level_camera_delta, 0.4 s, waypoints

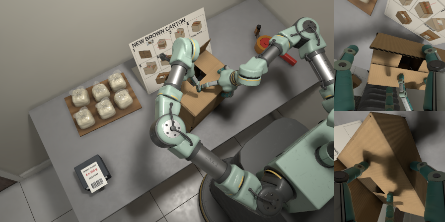R 216 1019 576, -34 88 33, -32 23 -92, 104, tips 0 -59 146, 51 29 147, -52 32 147. L 60 952 555, -1 100 10, 1 -10 100, 142, tips 0 84 146, 71 -41 146, -71 -41 147. Base. Camera 1252, 0 92 40, 100 0 0

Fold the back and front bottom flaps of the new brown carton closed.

R501502501500501498499t500499500i500500500m502497501 L506524472493530500494t500494502i500500500m500499500 B500500500
